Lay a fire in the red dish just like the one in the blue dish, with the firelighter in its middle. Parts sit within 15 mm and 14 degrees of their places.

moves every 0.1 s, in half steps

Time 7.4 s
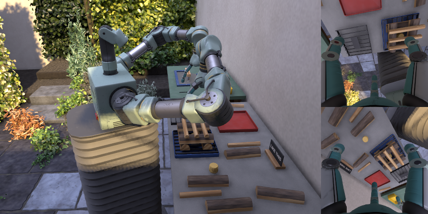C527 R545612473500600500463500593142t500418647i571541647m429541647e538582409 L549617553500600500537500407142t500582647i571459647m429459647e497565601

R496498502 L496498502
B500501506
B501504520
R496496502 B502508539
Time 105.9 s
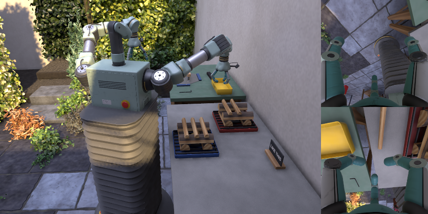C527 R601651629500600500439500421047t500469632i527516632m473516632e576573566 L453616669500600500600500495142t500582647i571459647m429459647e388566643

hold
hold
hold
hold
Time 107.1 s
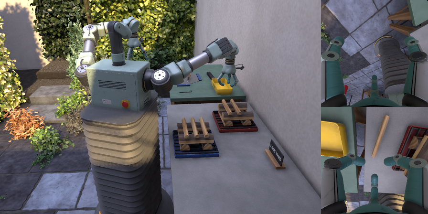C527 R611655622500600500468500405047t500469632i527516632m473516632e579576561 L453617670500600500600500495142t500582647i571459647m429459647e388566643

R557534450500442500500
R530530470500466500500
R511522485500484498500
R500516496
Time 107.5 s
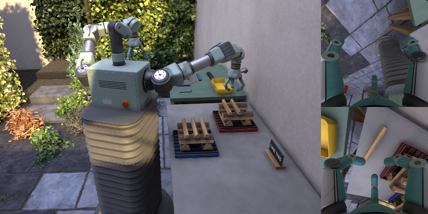C527 R617661617500600500488500401047t500469632i527516632m473516632e582581558 L453617670500600500600500495142t500582647i571459647m429459647e388566643

hold
R498502498
hold
hold
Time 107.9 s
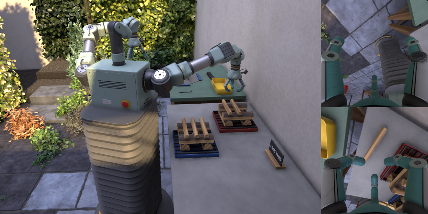C527 R617662617500600500488500401047t500469632i527516632m473516632e582582559 L453617670500600500600500495142t500582647i571459647m429459647e388566643

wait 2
R496500498 L496502498
R496512498e500524506 L496514498e506518502
R496530498e500542506 L498532498e506536502
R496550496e500558506 L498550498e506554504
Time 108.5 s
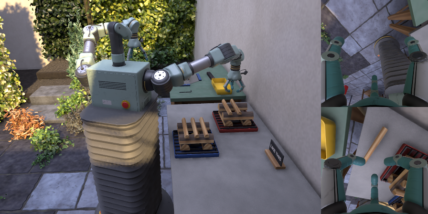C527 R617664617500600500488500401047t500469632i527516632m473516632e582584558 L453619670500600500600500495142t500582647i571459647m429459647e388568643

R498560496e499564508 L498562498e504562504
R498558498e499562508 L498560498e504562504
R498552498e499558508 L496554498e504558502
R496546498e499556508 L496548498e506554502
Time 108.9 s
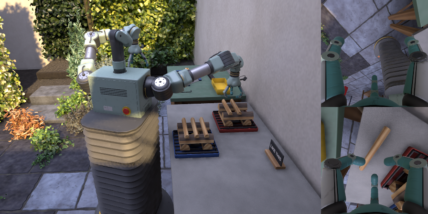C527 R617675617500600500488500401047t500469632i527516632m473516632e582594558 L454629670500600500600500495142t500582647i571459647m429459647e388578644

R496544498e499554508 L496546496e506552502
R496544498e499552508 L496544498e506550502
R498538498e497548508 L498540498e506546500
R498526498e496540506 L498526498e508538497
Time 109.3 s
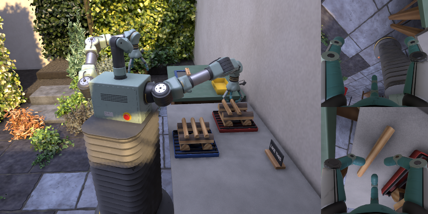C527 R617683617500600500488500401047t500469632i527516632m473516632e583602558 L453637670500600500600500495142t500582647i571459647m429459647e388586644

Re496524506 L498512498e508522495
hold
hold
hold
